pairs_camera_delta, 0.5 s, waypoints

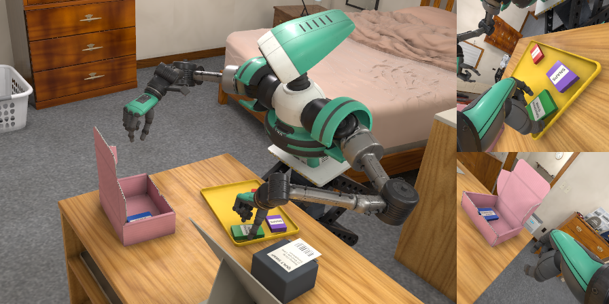R -282 -46 1602, -19 94 29, -57 13 -81, 17, tips 15 24 125, 15 69 125, 6 43 74, -10 41 66, -21 39 60. L 53 206 1425, -32 85 42, 20 50 -85, 41, tips 15 -8 124, 15 -86 126, 6 -43 75, -10 -40 67, -21 -39 59. Base. Camera 1717, 7 -87 -49

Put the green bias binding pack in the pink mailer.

R: rotation rx=+0.1 ry=+0.0 rz=+0.0 grip=+1 thumb thumb_x=+0 thumb_y=-1 thumb_z=+0 index index_x=+0 index_y=+0 index_z=+0 middle middle_x=+0 middle_y=+0 middle_z=+0 ring ring_x=+0 ring_y=+0 ring_z=+0 little little_x=+0 little_y=+0 little_z=+0 | L: position x=-1 y=-2 z=+5 rotation rx=-0.5 ry=+0.0 rz=+0.0 grip=+1 thumb thumb_x=+0 thumb_y=+0 thumb_z=+1 index index_x=+0 index_y=+0 index_z=+0 middle middle_x=+0 middle_y=+0 middle_z=+0 ring ring_x=+0 ring_y=+0 ring_z=+0 little little_x=+0 little_y=+0 little_z=+0 | base forward=+0 left=+0 turn_left=+0.0
